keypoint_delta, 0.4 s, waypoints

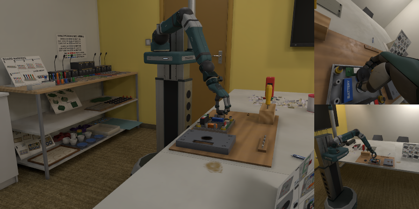R 316 329 1268, 0 100 0, 41 0 -91, 42, tips 16 17 124, 24 75 125, 6 74 125. Base. Camera 416, 0 22 97, 100 1 0

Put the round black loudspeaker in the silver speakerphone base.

R469522488508499487492499512t503531491i498484496m500484495 B500500500
